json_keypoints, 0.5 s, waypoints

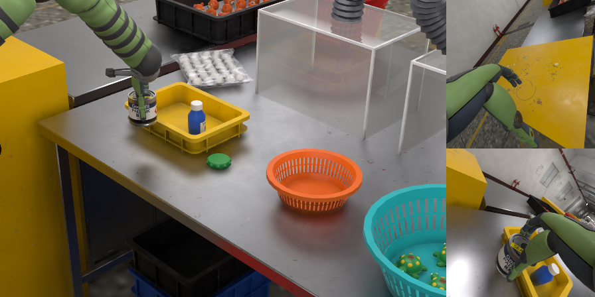R 605 -649 878, 25 3 -97, 96 10 26, 75, tips 14 -5 147, 23 85 144, 6 85 144. L 632 -21 1036, 0 0 -100, -100 0 0, 118, tips 15 27 141, 23 -110 144, 6 -110 144. Camera -1136 -873 1738, 87 1 -50, 1 -100 1
{"right": {"points": [574.1, -652.1, 994.2, 559.1, -653.4, 866.1, 650.0, -644.3, 890.3], "thumb": [14.2, -4.8, 146.8], "index": [23.1, 84.9, 144.1], "middle": [5.8, 84.6, 144.5]}, "left": {"points": [632.1, -20.8, 1156.5, 562.8, -20.6, 1036.6, 700.9, -20.5, 1036.4], "thumb": [15.1, 27.5, 140.9], "index": [23.1, -110.2, 143.8], "middle": [6.1, -110.3, 143.7]}}

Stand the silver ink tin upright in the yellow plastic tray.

{"right": {"points": [683.5, -704.7, 980.7, 676.4, -704.1, 854.6, 752.4, -713.1, 875.2], "thumb": [15.9, 21.2, 150.0], "index": [21.6, 64.5, 140.5], "middle": [6.0, 72.6, 141.7]}, "left": {"points": [631.8, -20.6, 1156.6, 562.6, -20.5, 1036.6, 700.7, -20.5, 1036.5]}}
